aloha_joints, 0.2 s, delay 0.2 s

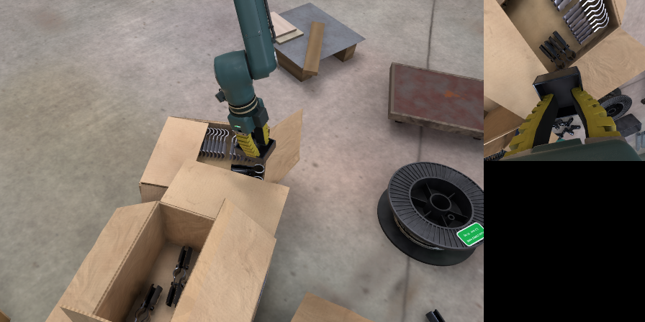R joints -76 -29 44 20 33 -26 -55, 33 149 288, -18 26 -95, -97 -23 12, 24. Torso joints 109. Base. Camera 566 551 1030, -49 -41 -77, -69 72 6
[-1.326, -0.511, 0.760, 0.349, 0.576, -0.448, -0.966, 0.27, 0.109, 0.000, 0.000, 0.000]

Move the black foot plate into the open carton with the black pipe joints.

[-1.326, -0.513, 0.763, 0.350, 0.575, -0.449, -0.965, 0.52, 0.109, 0.016, 0.000, 0.000]
